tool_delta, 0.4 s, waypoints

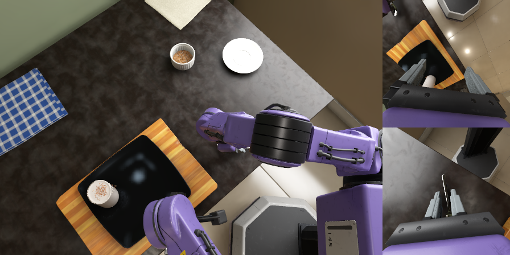R 161 977 264, 50 86 -6, -11 0 -99, 24. L -35 736 12, 0 100 0, -8 0 -100, 94. Camera 998, 0 95 32, 100 0 0

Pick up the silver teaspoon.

R496501507500500500476 L500500500
